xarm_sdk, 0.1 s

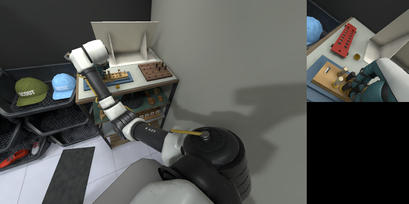R 658 -236 72, 10 1 -100, 92 -39 9, 4, tips 14 37 124, 24 57 126, 6 56 125, -10 42 60, -21 41 54. Base. Head -46 45. Camera 110 -61 456, 40 -51 -76, -71 -70 9
arm.set_servo_cartesian([657.6, -235.8, 71.7, 175.1, -2.7, 67.5])
arm.set_gripper_position(38)
arm.move_thumb(14.3, 37.4, 124.4)
arm.move_index(23.8, 57.0, 125.9)
arm.move_middle(6.0, 56.4, 125.4)
arm.move_ring(-9.6, 42.0, 59.5)
arm.move_little(-21.1, 40.7, 54.0)
base.move(0.0, 0.0, 0.0)
head.move(-45.8, 44.6)

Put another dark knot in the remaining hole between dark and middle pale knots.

arm.set_servo_cartesian([657.6, -235.8, 71.6, 175.1, -2.7, 67.5])
arm.set_gripper_position(67)
arm.move_thumb(14.3, 35.5, 124.4)
arm.move_index(23.8, 60.0, 125.9)
arm.move_middle(6.0, 59.4, 125.4)
arm.move_ring(-9.7, 42.0, 59.5)
arm.move_little(-20.7, 40.7, 54.2)
base.move(0.2, 0.0, 0.0)
